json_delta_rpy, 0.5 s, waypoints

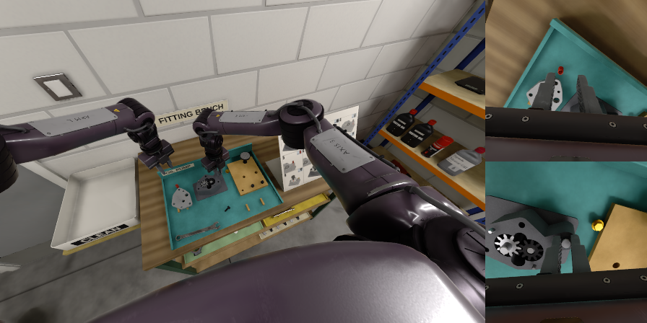R 556 -34 873, 0 0 -100, 44 -90 0, 12. L 595 174 930, 0 0 -100, 59 -81 0, 29. Base. Camera 130 -21 1492, 58 -18 -79, -29 -96 0

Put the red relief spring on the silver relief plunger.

{"right": {"position": {"x": 0.0, "y": -0.3, "z": 3.6}, "rotation": {"roll": -0.1, "pitch": 0.0, "yaw": 0.0}, "grip": 0.22}, "left": {"position": {"x": -1.7, "y": -0.1, "z": -3.4}}, "base": {"forward": -0.1, "left": 0.1, "turn_left": 0.0}}
